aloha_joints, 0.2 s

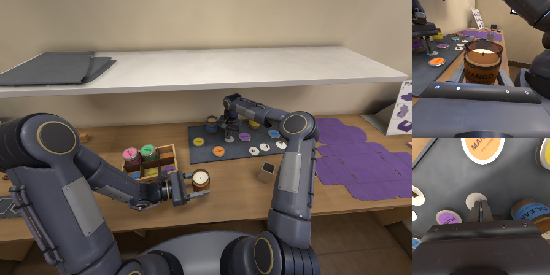R joints 14 56 33 62 -49 77 -127, 615 -208 28, 0 0 -100, 50 86 0, 6. L joints -10 37 -9 140 100 67 2, 317 -36 103, 15 -98 -14, -99 -15 0, 66. Torso joints 421. Base. Head -8 46. Camera 53 -11 635, 68 -9 -73, -13 -99 0
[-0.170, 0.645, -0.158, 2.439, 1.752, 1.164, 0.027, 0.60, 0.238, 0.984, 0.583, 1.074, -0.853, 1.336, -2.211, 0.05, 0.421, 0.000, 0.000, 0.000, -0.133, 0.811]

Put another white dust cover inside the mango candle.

[-0.170, 0.644, -0.158, 2.440, 1.752, 1.165, 0.028, 0.50, 0.238, 0.984, 0.583, 1.074, -0.853, 1.335, -2.210, 0.00, 0.421, 0.000, 0.000, 0.000, -0.131, 0.811]
